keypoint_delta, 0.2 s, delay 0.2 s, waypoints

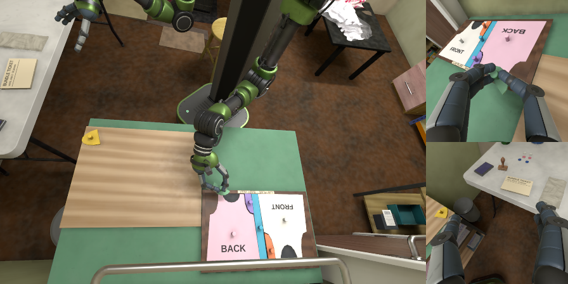R -418 554 609, -65 62 -44, -56 0 83, 126, tips 0 -75 146, 12 74 147, -12 74 147. L 127 680 112, 53 56 -64, -85 35 -39, 5, tips 0 10 144, 12 -11 146, -12 -12 146. Base. Camera 766, 14 91 38, 99 -15 0

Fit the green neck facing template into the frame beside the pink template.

R501500500499500500498500499 L513506458553496549538499556t500495498i500505498m500506498 B500500500
